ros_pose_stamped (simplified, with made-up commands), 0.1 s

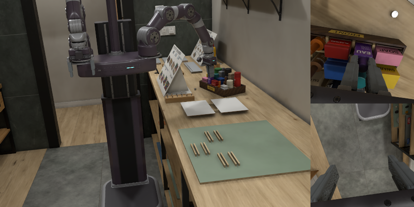R 305 -165 317, 0 0 -100, 0 100 0, 94. L -184 609 106, -4 10 -99, -95 -31 1, 19. Base. Camera 1899 26 705, -94 9 -34, 12 99 -7
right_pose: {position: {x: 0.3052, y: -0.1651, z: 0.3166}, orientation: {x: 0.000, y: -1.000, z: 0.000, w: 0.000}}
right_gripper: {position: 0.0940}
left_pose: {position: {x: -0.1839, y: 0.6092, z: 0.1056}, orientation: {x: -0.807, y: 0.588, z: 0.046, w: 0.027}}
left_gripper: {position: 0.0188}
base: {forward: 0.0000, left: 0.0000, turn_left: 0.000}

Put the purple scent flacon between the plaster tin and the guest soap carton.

right_pose: {position: {x: 0.3052, y: -0.1655, z: 0.3165}, orientation: {x: 0.000, y: -1.000, z: 0.001, w: 0.000}}
left_pose: {position: {x: -0.1831, y: 0.6085, z: 0.0904}, orientation: {x: -0.807, y: 0.588, z: 0.047, w: 0.028}}
left_gripper: {position: 0.0130}
